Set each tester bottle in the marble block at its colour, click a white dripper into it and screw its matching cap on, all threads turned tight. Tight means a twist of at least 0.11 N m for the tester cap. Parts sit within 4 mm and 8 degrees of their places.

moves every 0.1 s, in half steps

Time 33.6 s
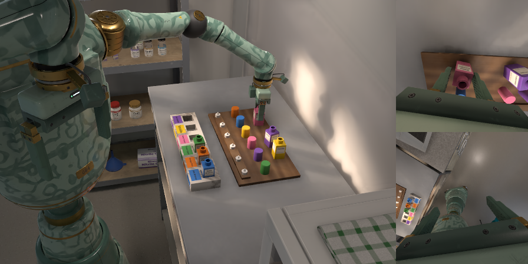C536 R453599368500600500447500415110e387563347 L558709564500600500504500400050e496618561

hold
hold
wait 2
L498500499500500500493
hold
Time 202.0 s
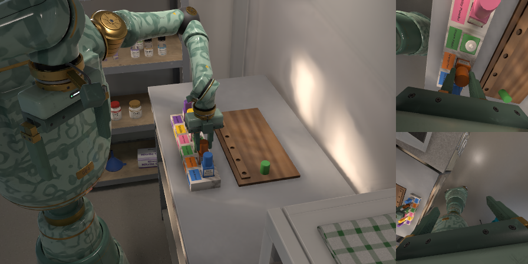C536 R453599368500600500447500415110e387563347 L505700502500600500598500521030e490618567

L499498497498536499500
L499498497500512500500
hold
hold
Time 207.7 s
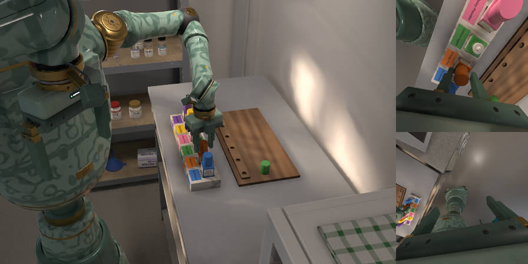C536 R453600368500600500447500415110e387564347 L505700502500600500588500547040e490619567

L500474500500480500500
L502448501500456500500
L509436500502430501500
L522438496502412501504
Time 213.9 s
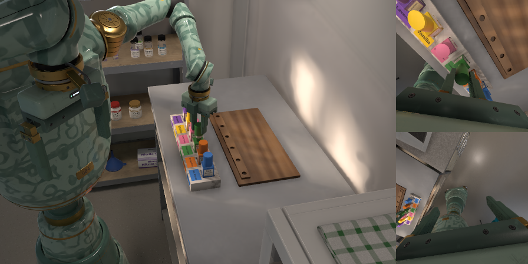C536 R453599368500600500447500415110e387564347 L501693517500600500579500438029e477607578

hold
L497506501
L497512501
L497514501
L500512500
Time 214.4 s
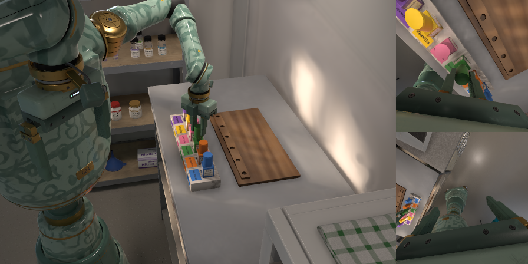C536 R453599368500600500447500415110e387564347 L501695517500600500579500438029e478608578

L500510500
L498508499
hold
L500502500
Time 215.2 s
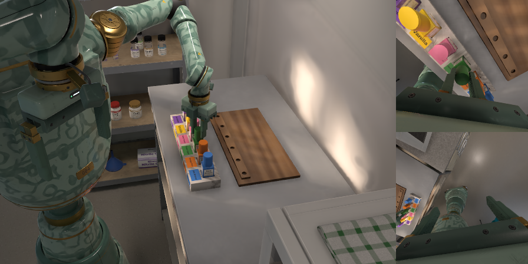C536 R453599368500600500447500415110e387564347 L501698517500600500575500434029e479609577

L500506500500580500500
L498504499498600499500
L500504500498610499500
L500504500498614499500
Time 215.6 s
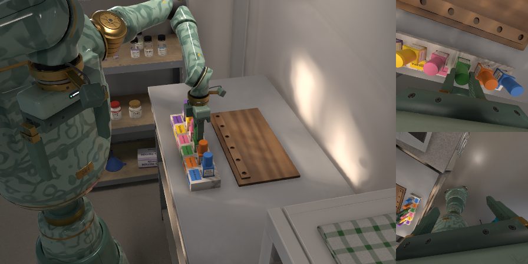C536 R453599368500600500447500415110e387564347 L501698517500600500517500402029e479609577

L500504500498614499500
L500504500498614499500
L500504500498616499500
L500504500498616499500
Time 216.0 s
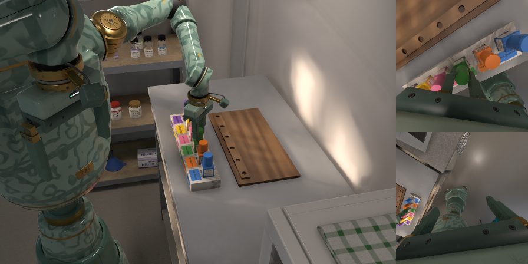C536 R453599368500600500447500415110e387564347 L501698518501600500439501421029e479609577

L500504500498614499500
L503504499500614500500
L503504499500614500500
L501504498498614499500
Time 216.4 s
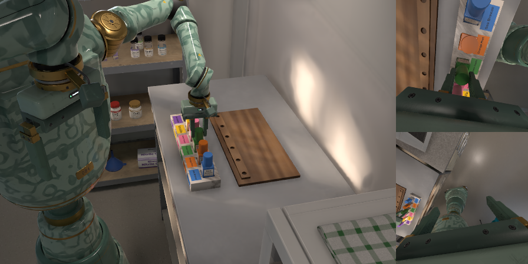C536 R453599368500600500447500415110e387564347 L501698517500600501400500492029e480609577

L500504500498614499500
L501502498498616499500
L501502498498614499500
Re498500499 L501502498498614499500e497508501
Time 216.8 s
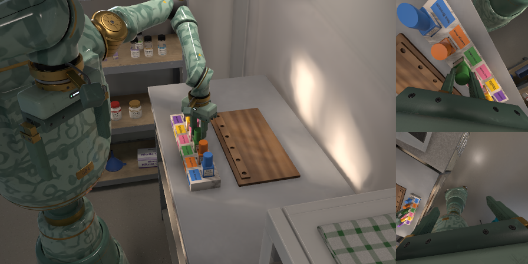C536 R453599368500600500447500415110e387564347 L501698517500600500427500569029e480609577

L501502498498612499500
L501502498498618499500
L500502500498616499500
L500502500498614499500
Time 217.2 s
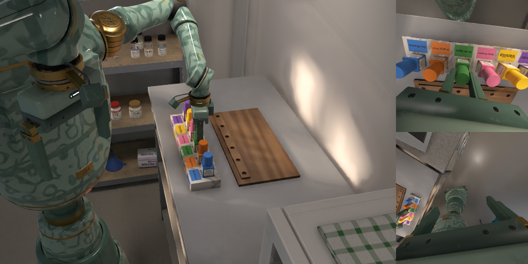C536 R453599368500600500447500415110e387564347 L501699517500600500501500600029e480610577

L500502500498612499500
L500502500498614499500
L500502500498612499500
L498502499498608499500
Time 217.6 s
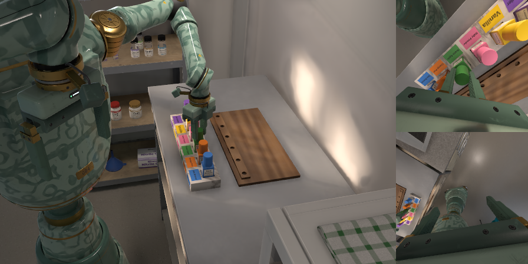C536 R453599368500600500447500415110e387563347 L501699517500600500574500567029e480609577

L498502499498592499500
L500502500499562502510
L499502502499512502508
L499502502499466502500
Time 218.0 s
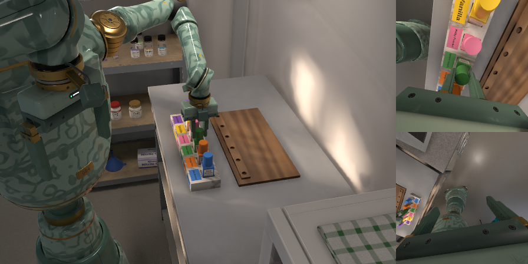C536 R453599368500600500447500415110e387563347 L501699517500600501596500529029e480609576

L499502502500424500500
L499502502500396500500
L500500500500386500500
L500498500499386502500
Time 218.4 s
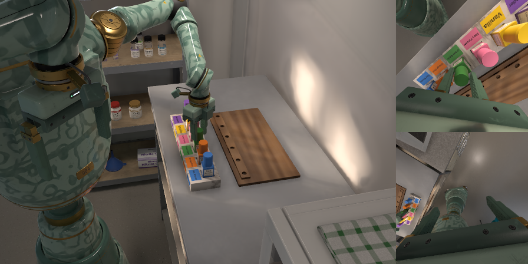C536 R453599368500600500447500415110e387564347 L501699517500600500557500582037e480609577

L498498499501386503500
L497500501502388501500
L500500500502386501500
L500498500500386500500
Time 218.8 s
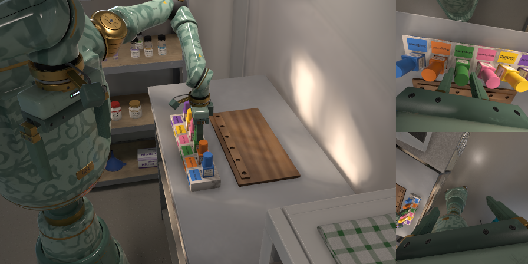C536 R453599368500600500447500415110e387563347 L501699517500600500478500597037e480609577

L500500500500386500500
L500500500502386501500
L500498500502388501500
L500498500501386503500
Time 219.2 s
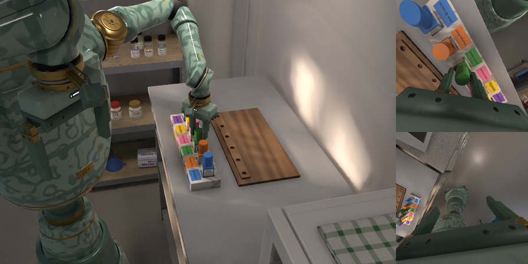C536 R453599368500600500447500415110e387563347 L501699517500600500413500549037e480609576

L499500502499386502500
L499500502500386500500
L498500499502388501500
L498500499502386501500
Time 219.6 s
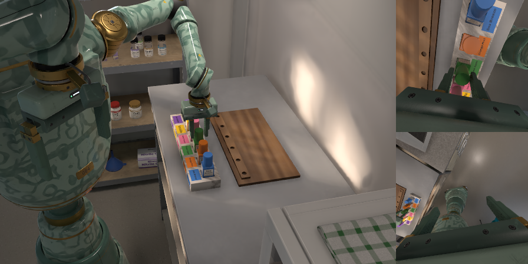C536 R453599368500600500447500415110e387563347 L501699517500600500405500468037e480609577

L500500500502384501500
Re498500499 L500498500500390500500e496506503
L500498500500410500500
L500498500500434500488
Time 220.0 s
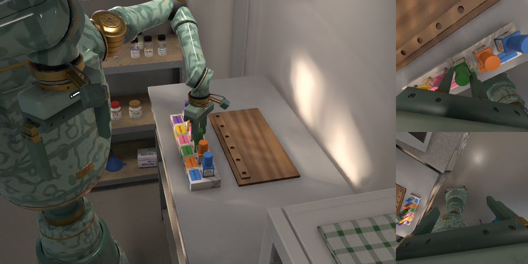C536 R453599368500600500447500415110e387563347 L502699517501600500454500411037e479609577

L497502501499486502500
L500500500500536500500
L500500500500578500500
L498500499498602499500
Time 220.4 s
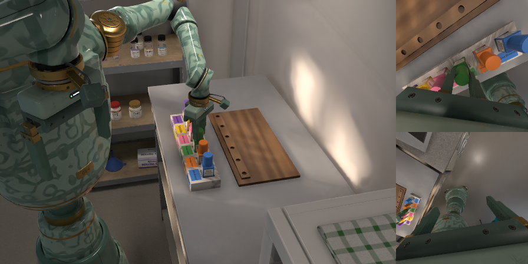C536 R453599368500600500447500415110e387563347 L501699517500600500440500420030e480610577

L498500499498612499494
L498500499498614499500
L498500499500614500500
L498500499498614499500
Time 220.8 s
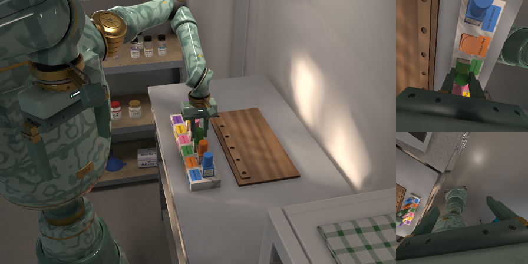C536 R453599368500600500447500415110e387563347 L501699517500600500400500490030e480609577

L498500499498614499500
L498500499500614500500
L498500499500614500500
L500500500499614502500
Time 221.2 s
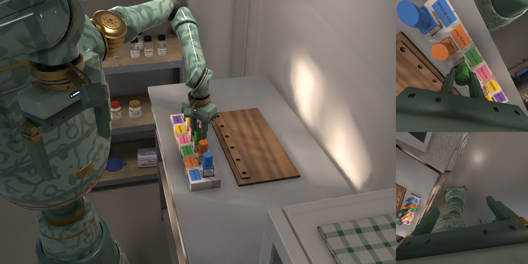C536 R453599368500600500447500415110e387563347 L501699517501600500426500567030e480609576

L500500500499616502500
L497500501498612499500
L497500501498612499500
L498500499498614499500
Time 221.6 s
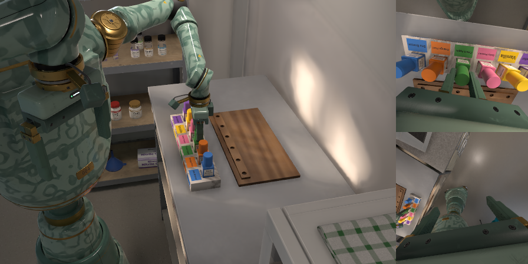C536 R453599368500600500447500415110e387563347 L501699517500600500500500600030e480609577

L498500499500614500500
L498500499500616500500
L500500500500616500500
L499500502498610499500
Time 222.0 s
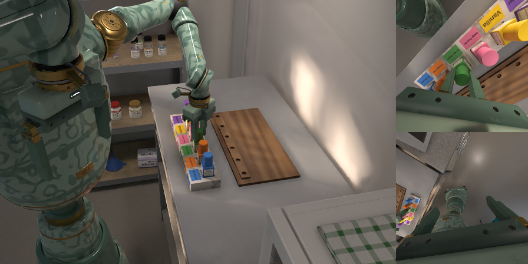C536 R453599368500600500447500415110e387563347 L501699517500600501575500567030e480609576

L499500502498590499500
L500500500500566500500
L500500500500536500500
hold
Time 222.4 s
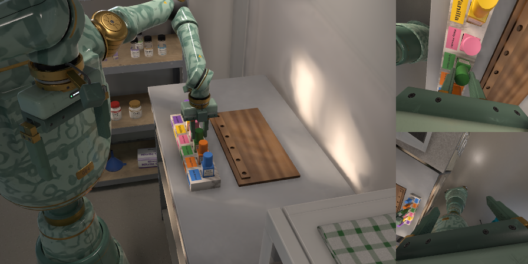C536 R453599368500600500447500415110e387563347 L501699517500600500597500523030e480609576

L500500500500502500500
hold
hold
L499500502500476500510
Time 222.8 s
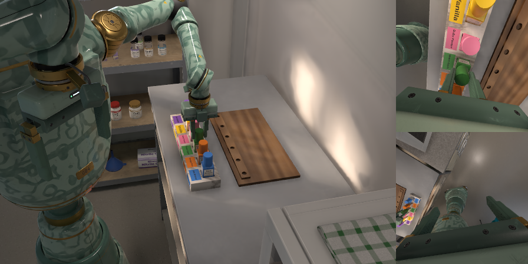C536 R453599368500600500447500415110e387563347 L501699517500600500597500523030e480609576

L499500502500450500507
L498500499500420500500
L498498499500398500500
L500498500499390502500
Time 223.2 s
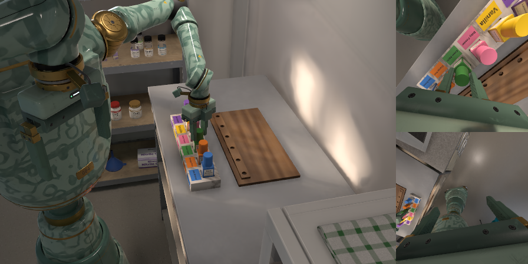C536 R453599368500600500447500415110e387563347 L501699517500600500565500576037e480609576

L500498500501386503500
L500500500502386501500
L500500500502386501500
L500500500500386500500
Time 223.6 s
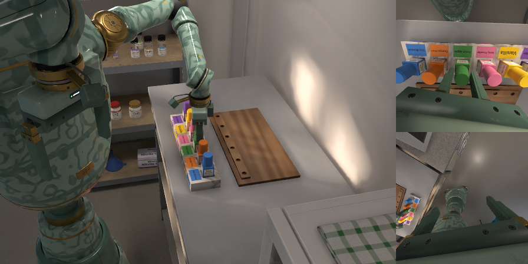C536 R453599368500600500447500415110e387563347 L501699517500600500488500599037e480609576

L500500500502386501500
L497500501502388501500
L499498502502386501500
L500498500500384500500
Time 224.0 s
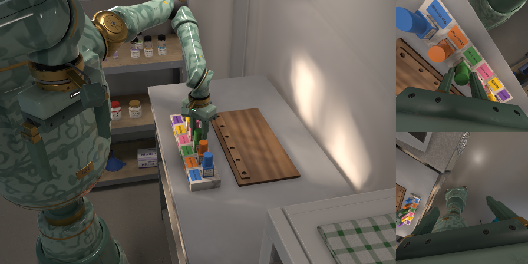C536 R453599368500600500447500415110e387563347 L501699517500600500418500557037e480609576

L500500500499386502500
L498500499499388502500
L500500500502386501500
L500498500502384501500
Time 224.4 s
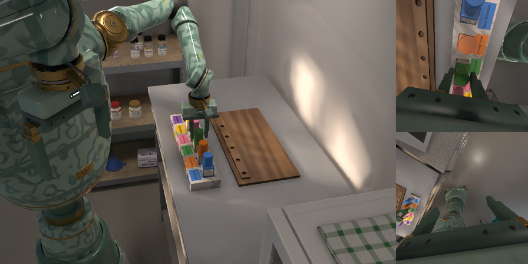C536 R453599368500600500447500415110e387563347 L501700517500600500402500478037e480609576

L500498500501386503500
L499500502499386502500
L499500502500390500500
L498498499502410501500
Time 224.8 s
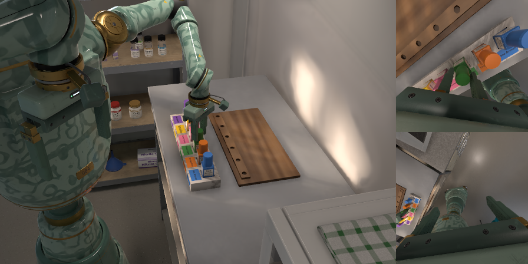C536 R453599368500600500447500415110e387563347 L501699517500600500448500414037e480608576

L498498499502438501488
L500500500500486500500
L500500500498534499500
L500500500498576499500
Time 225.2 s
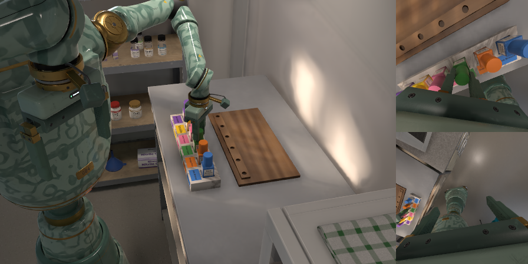C536 R453599368500600500447500415110e387563347 L501699517500600500448500415030e480608576

L500500500500602500500
L500500500500612500494
L500502500498614499500
L500502500498614499500
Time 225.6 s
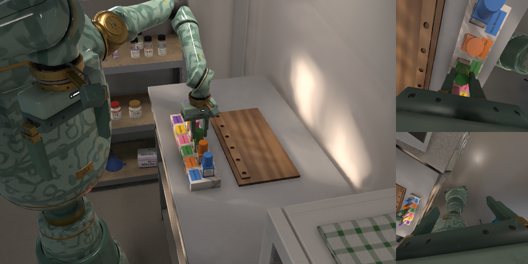C536 R453599368500600500447500415110e387563347 L501699517500600500402500479030e480609576

L498502499498612499500
L498502499498614499500
L498502499498614499500
L498500499498612499500
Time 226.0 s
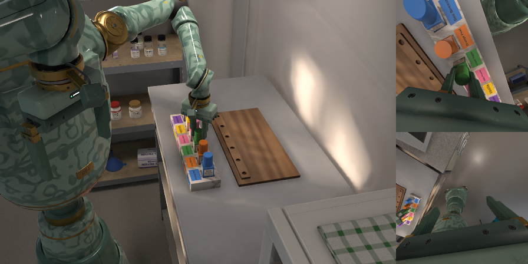C536 R453600368500600500447500415110e387563347 L501699517500600501419500558030e480609576

L498502499498614499500
L498502499497612501500
L498500499497612501500
L498500499497612501500
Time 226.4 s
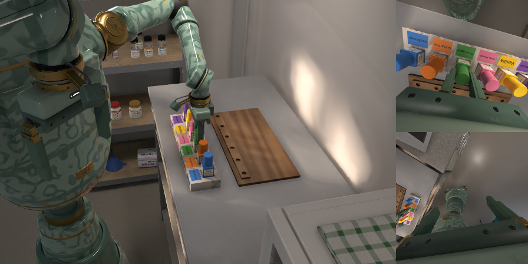C536 R453600368500600500447500415110e387563347 L501700517500600500488500599030e480608576

L498500499498612499500
L498500499498612499500
L498500499498610499500
L498500499499584502500
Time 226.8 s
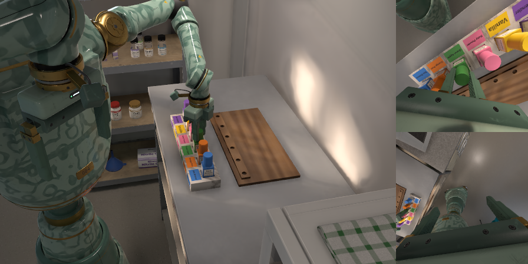C536 R453599368500600500447500415110e387563347 L501700517500600501562499579030e481608576

L498500499499554502500
L500500500498534499500
Re498500499 L501500498498524499500e495504504
hold
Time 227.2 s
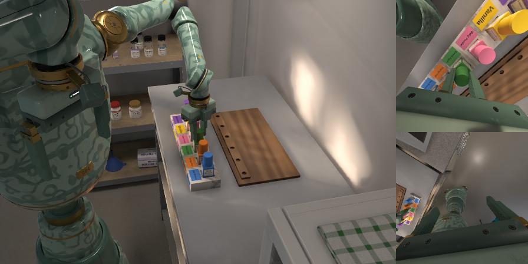C536 R453599368500600500447501415110e387563347 L501700518500600501577499564030e480609576

hold
hold
hold
L501500498498502499511
hold
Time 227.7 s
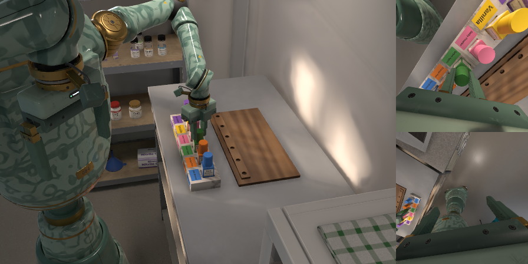C536 R453599368500600500447500415110e387563347 L501700517500600501578500563040e480609576

hold
hold
hold
hold
L500470500
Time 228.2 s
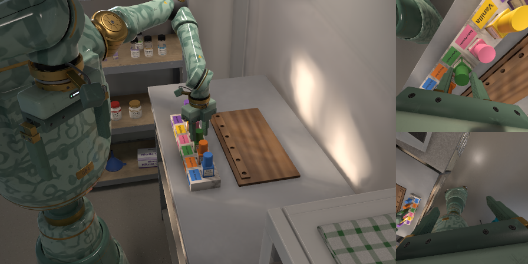C536 R453599368500600500447500415110e387563347 L501699517500600500578500562040e480609576

L504440502
L518426505
L537426508500500500530
L551436510
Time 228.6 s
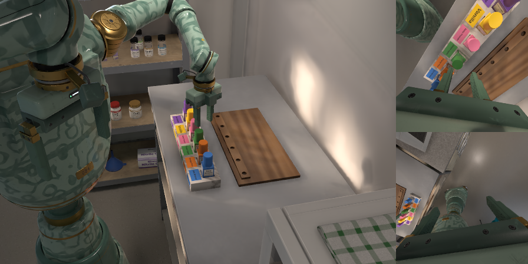C536 R453599368500600500447500415110e387563347 L507684518501600500578500562055e476604579

L557448511
L545460509
L527470505
L513484502
